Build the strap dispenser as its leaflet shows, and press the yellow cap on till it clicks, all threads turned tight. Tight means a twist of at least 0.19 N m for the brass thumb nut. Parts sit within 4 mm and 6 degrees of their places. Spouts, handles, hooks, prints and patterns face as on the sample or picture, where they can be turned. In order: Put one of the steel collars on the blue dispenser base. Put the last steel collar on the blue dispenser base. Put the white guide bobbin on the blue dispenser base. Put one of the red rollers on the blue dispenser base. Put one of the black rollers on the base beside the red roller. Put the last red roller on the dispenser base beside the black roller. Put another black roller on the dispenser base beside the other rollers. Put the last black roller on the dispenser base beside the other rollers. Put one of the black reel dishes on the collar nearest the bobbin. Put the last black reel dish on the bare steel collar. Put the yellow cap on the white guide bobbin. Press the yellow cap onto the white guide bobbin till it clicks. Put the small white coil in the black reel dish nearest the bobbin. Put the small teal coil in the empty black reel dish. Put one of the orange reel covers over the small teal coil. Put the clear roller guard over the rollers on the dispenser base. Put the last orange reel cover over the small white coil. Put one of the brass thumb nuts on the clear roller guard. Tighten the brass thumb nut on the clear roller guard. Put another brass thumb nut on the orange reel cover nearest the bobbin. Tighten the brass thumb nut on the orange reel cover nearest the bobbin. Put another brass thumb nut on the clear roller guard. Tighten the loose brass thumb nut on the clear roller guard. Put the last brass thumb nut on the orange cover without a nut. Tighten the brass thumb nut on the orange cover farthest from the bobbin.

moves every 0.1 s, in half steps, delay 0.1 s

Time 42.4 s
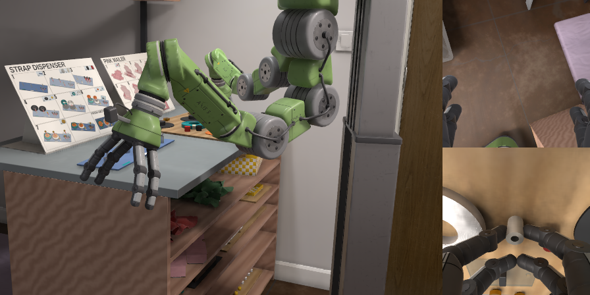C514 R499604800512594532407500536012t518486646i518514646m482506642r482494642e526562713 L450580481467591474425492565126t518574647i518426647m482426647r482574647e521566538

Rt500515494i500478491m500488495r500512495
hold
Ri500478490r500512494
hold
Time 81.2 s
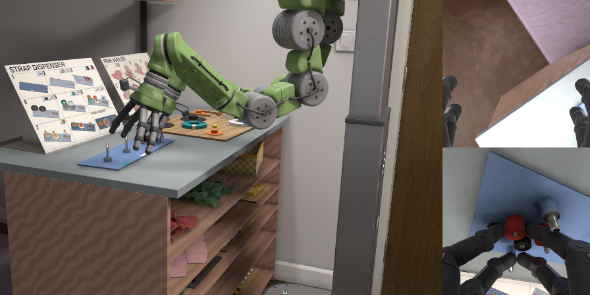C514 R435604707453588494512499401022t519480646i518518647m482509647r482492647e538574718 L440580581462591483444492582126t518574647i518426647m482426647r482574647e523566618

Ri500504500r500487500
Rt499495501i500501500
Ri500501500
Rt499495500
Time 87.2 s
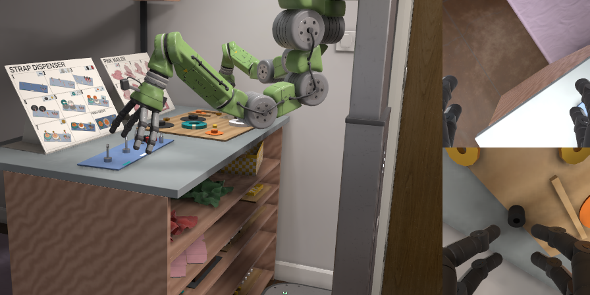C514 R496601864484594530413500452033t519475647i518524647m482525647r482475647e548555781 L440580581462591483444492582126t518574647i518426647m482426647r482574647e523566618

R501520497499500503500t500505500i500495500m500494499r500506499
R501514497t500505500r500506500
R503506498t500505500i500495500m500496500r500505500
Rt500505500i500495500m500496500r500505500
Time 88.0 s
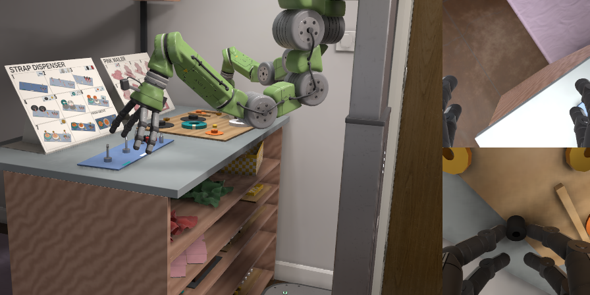C514 R496605864483594530413499452018t519484646i518517646m482513645r482488645e549556781 L440580581462591483444492582126t518574647i518426647m482426647r482574647e523566618

Ri500479490r500514493
Rt500515494i500478491m500489495r500511496
hold
hold
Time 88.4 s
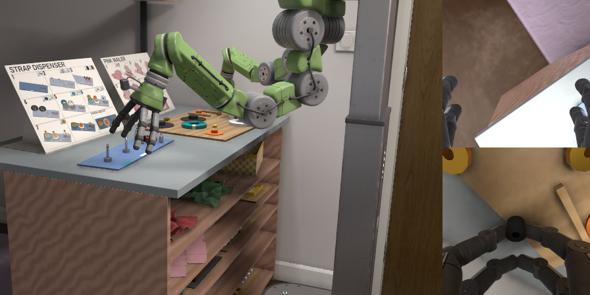C514 R496605864483594530413499452015t519485646i518516646m482507642r482495642e549556781 L440580581462591483444492582126t518574647i518426647m482426647r482574647e523566618

R500480496i500478490
R497464488
R488458463
R475462435
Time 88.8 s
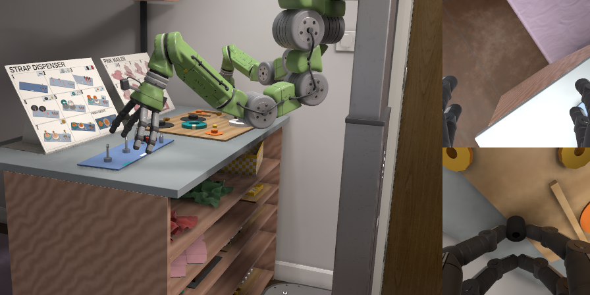C514 R495600862483594530413499452015t519485646i518516646m482507642r482496642e548557779 L440580581462591483444492582126t518574647i518426647m482426647r482574647e523566618

R468474416
R463488405499498498500
R461498402
R461498402
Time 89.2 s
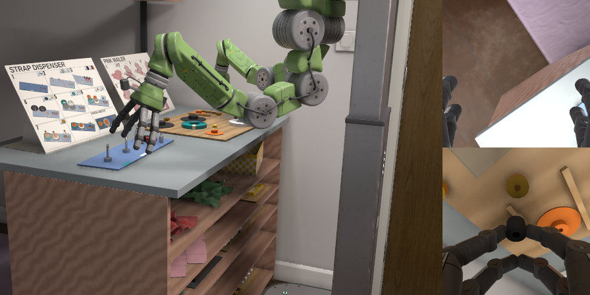C514 R488596844483594530413500451015t519485646i518516646m482507642r482496642e546563768 L440580581462591483444492582126t518574647i518426647m482426647r482574647e523566618

R464498402
R464498402500498500500
R461498402
R462498403
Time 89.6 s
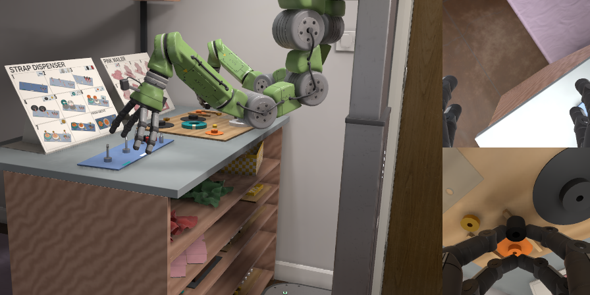C514 R479596822483594530413500450015t519485646i518516646m482507642r482496642e544568757 L440580581462591483444492582126t518574647i518426647m482426647r482574647e523566618

R462498403
R462498403
R463498405
R463498405498498501500
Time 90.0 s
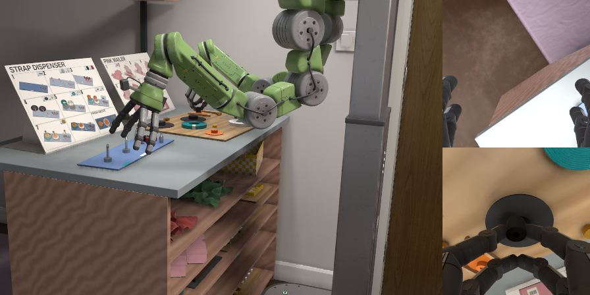C514 R469595801483594530413500450015t519485646i518516646m482507642r482496642e541569747 L440580581462591483444492582126t518574647i518426647m482426647r482574647e523566618

R465498404
R465498404
R463498405
R463498405499498498500
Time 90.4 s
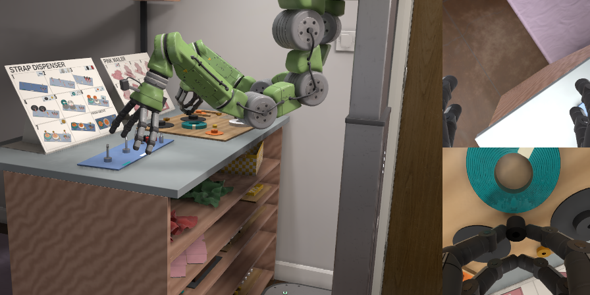C514 R461595780482594530414500450015t519485646i518516646m482507642r482496642e537569738 L440580581462591483444492582126t518574647i518426647m482426647r482574647e523566618

R464498407
R463498405
R463496405
R463496405
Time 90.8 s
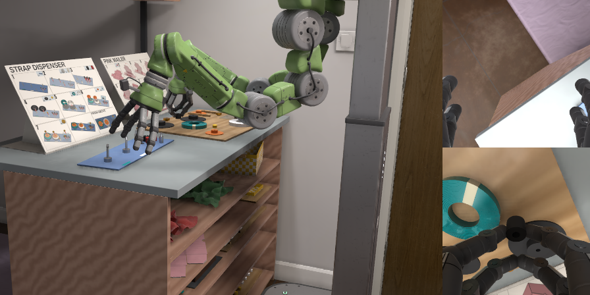C514 R451595759483594530414501449015t519485646i518516646m482507642r482496642e531567730 L440580581462591483444492582126t518574647i518426647m482426647r482574647e523566618

R464498407498498501500
R464496407
R466496406
R465498408
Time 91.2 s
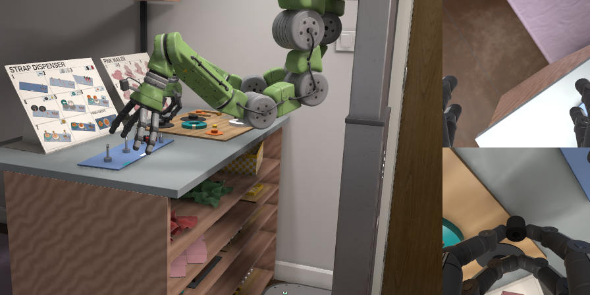C514 R442594738483594529414501448015t519485646i518516646m482507642r482496642e525562720 L440580581462591483444492582126t518574647i518426647m482426647r482574647e523566618

R468498416499498503500
R474498426
R482504445498498501500
R488510463
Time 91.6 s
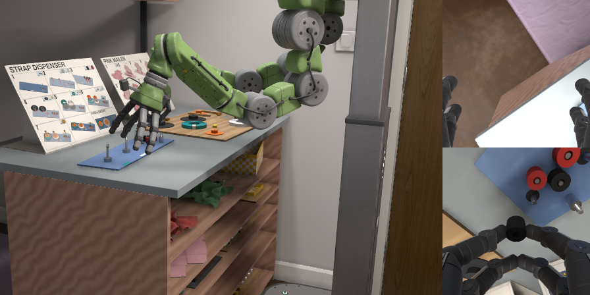C514 R435595720482594529415500448015t519485646i518516646m482507642r482496642e519557713 L440580581462591483444492582126t518574647i518426647m482426647r482574647e523566618

R495518482
R501518497
R504512502
hold
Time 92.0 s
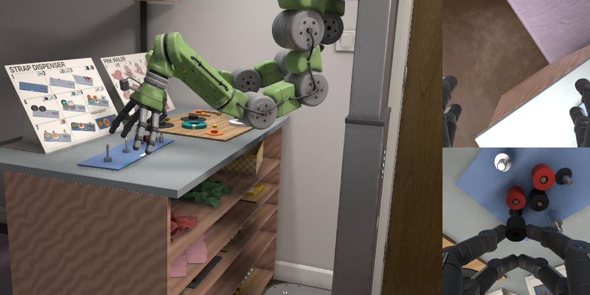C514 R433598717482594529415500448015t519485646i518516646m482507642r482496642e519557712 L440580581462591483444492582126t518574647i518426647m482426647r482574647e523566618

hold
hold
hold
R502498503
R503498505
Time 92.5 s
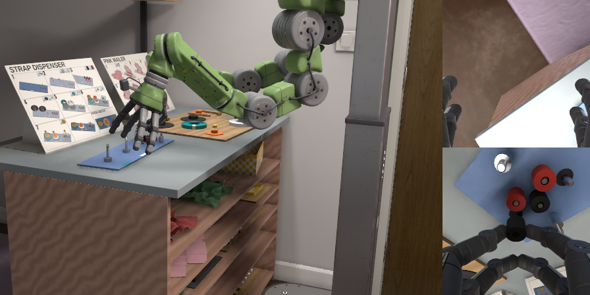C514 R433599717482594529415500447015t519485646i518516646m482507642r482496642e519557712 L440580581462591483444492582126t518574647i518426647m482426647r482574647e523566618

hold
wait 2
R501500502
R499502503
R500504504
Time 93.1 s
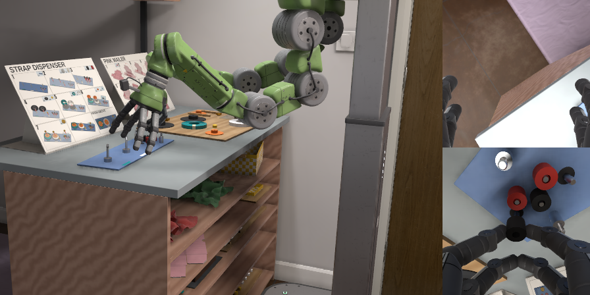C514 R433599717482594529415500447015t519485646i518516646m482507642r482496642e519557712 L440580581462591483444492582126t518574647i518426647m482426647r482574647e523566618

R502504503
R503506501
R503508501
R503508501
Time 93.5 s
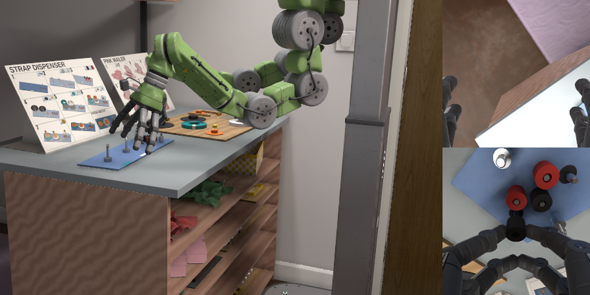C514 R433601717482594529415500447015t519485646i518516646m482507642r482496642e519558712 L440580581462591483444492582126t518574647i518426647m482426647r482574647e523566618

R503508501
R503508501
R503508501
R503510501
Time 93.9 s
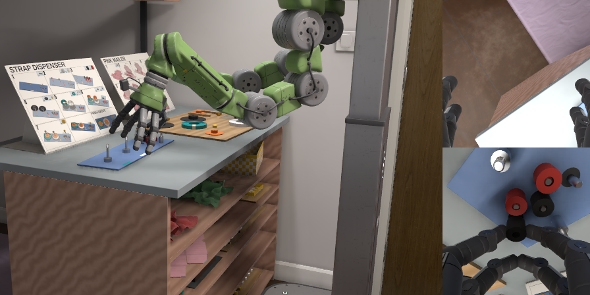C514 R433603717482594529415500447015t519485646i518516646m482507642r482496642e519558712 L440580581462591483444492582126t518574647i518426647m482426647r482574647e523566618

R503510501
R504508502t500507498i500488496m500494498r500505498
Rt500501500i500499500m500499500r500501500
R503500501t500499500i500501500m500501500r500499500
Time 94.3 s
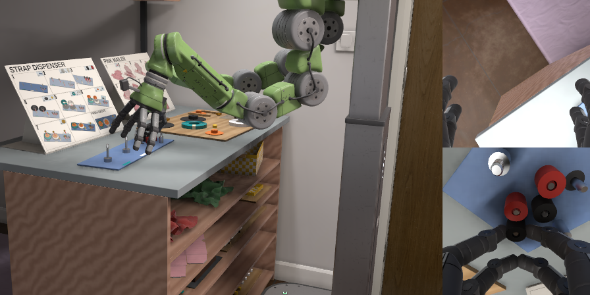C514 R433605717482594529415500447016t519484646i518516646m482507643r482495642e520559712 L440580581462591483444492582126t518574647i518426647m482426647r482574647e523566618

Rt500499500i500501500m500501500r500498500
Rt500498499i500501499m500502499
Rt500498500i500502500m500502500r500497500
Rt500497500i500504500m500503500r500497500
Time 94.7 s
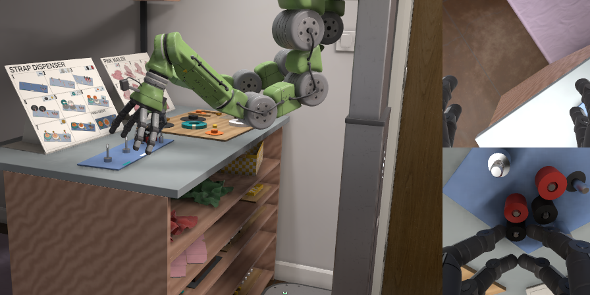C514 R433605717482594529415500447021t519482646i518519646m482509643r482493643e520559712 L440580581462591483444492582126t518574647i518426647m482426647r482574647e523566618

Ri500503500m500506501r500493501
Rm500508502r500490502
R503488501t500499500m500508503r500490503
R503470501m500506502r500492502
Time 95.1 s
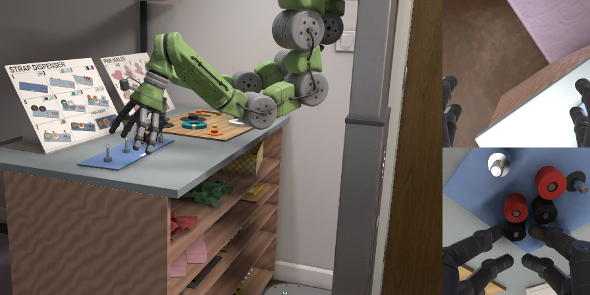C514 R433605717482594529415500447026t519479646i518522646m482516644r482485644e520559712 L440580581462591483444492582126t518574647i518426647m482426647r482574647e523566618

R511450510t500497501i500503501m500507502r500492502
R525434524t500497500m500505501
R542440547502502499500
R560468568502504499500i500501500m500502500
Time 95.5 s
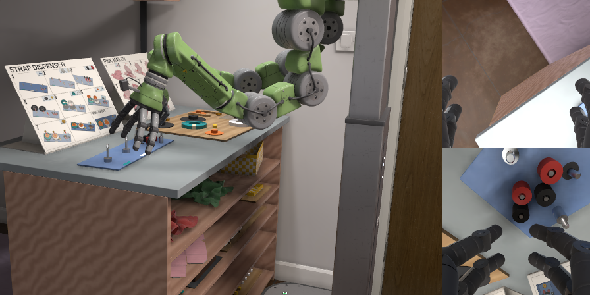C514 R436593721481594529415499447031t519476647i518524647m482523647r482477646e522559714 L440580581462591483444492582126t518574647i518426647m482426647r482574647e523566618

R570492581499506498500
R573500584499506498500
R574502583502506499500
R574502583
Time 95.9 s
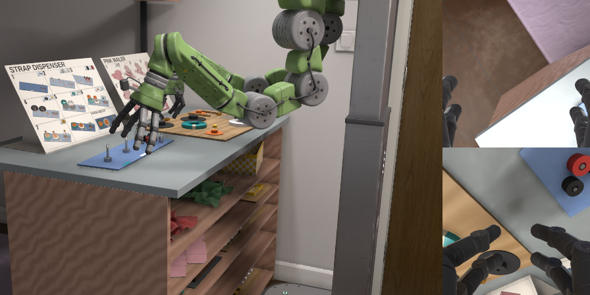C514 R451591737482594529413499450032t519476646i518524647m482525647r482476647e533567722 L440580581462591483444492582126t518574647i518426647m482426647r482574647e523566618

R574502583501504497500
R573502584501506497500
R574502586502506499500
R575502585502504499500
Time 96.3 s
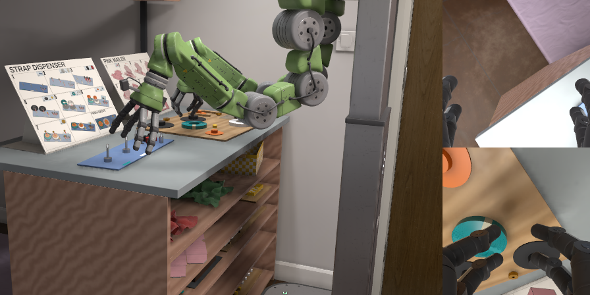C514 R467592755483594530412499453033t519476646i518524647m482525647r482476647e545572729 L440580581462591483444492582126t518574647i518426647m482426647r482574647e523566618

R574502583501504497500
R574502583501506497500
R574502583502506499500
R573502584502506499500
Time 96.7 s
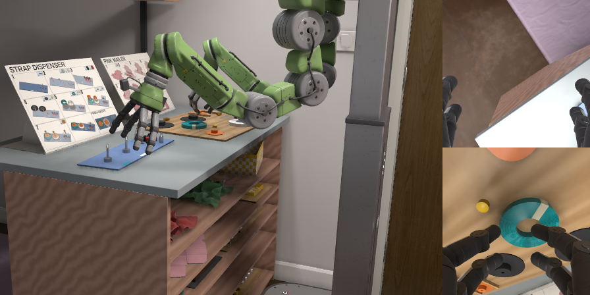C514 R483592772485594531410500456033t519476646i518524647m482525647r482476647e556575734 L440580581462591483444492582126t518574647i518426647m482426647r482574647e523566618

R573502584
R573502581500504500500
R573500581500506500500
R573500581
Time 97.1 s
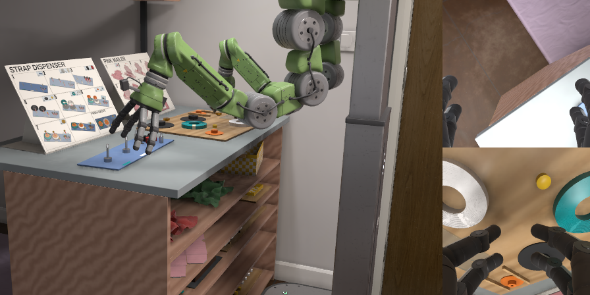C514 R499592790485594531409499458033t519476646i518524647m482525647r482476647e563577738 L440580581462591483444492582126t518574647i518426647m482426647r482574647e523566618

R572502580502504499500
R572502580502506499500
R570500581
R571500583502504499500
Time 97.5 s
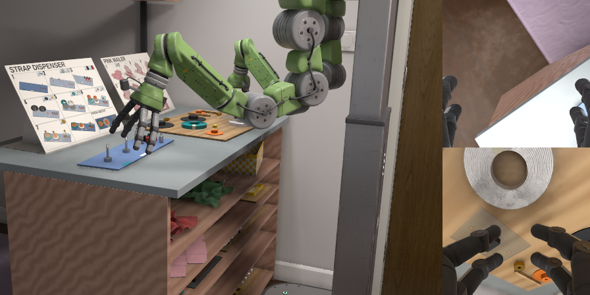C514 R515593808486594531408499462033t519476646i518524647m482525647r482476647e568578743 L440580581462591483444492582126t518574647i518426647m482426647r482574647e523566618

R573500581502506499500
R572500580
R571500578502504499500
R569500575502504499500
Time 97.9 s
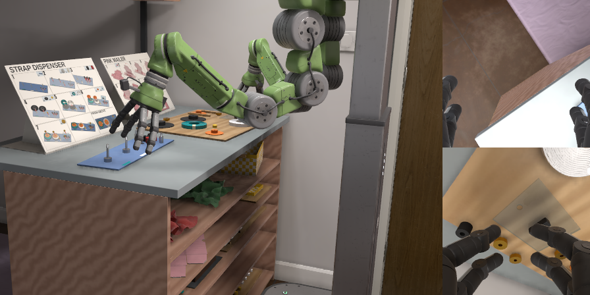C514 R531593826487594532407500464033t519476646i518524647m482525647r482476647e571577751 L440580581462591483444492582126t518574647i518426647m482426647r482574647e523566618

R562502567500504500500
R550508556500504500500
R533514536
R516522514
